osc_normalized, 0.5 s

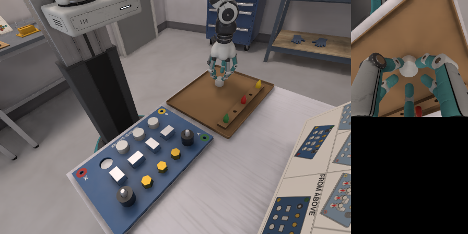R 527 305 60, 0 0 -100, 100 4 0, 44, tips 0 -30 147, 29 -9 146, 18 24 147, -18 24 147, -29 -9 147. Camera 874 -326 513, -51 48 -71, 74 67 -8

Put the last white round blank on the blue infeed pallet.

[-0.001, -0.010, -0.039, 0.000, 0.000, 0.000, 0.44, 0.000, 0.000, 0.000, 0.000, 0.000, 0.000, 0.000, 0.000, 0.000, 0.000, 0.000, 0.000, 0.000, 0.000, 0.000]
